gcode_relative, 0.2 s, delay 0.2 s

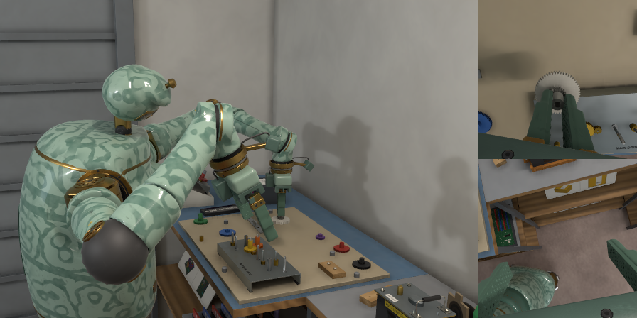R 399 -293 315, 39 14 -91, 34 -94 0, 110. L 488 282 138, 1 1 -100, 4 -100 -1, 13. Base. Camera 361 -1271 680, 0 97 -24, 100 0 0

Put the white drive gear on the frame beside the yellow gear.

T2 G91 G1 X-20.7 Y-39.8 Z-1.9 A-0.4 B-0.1 C-1.0 S0.3
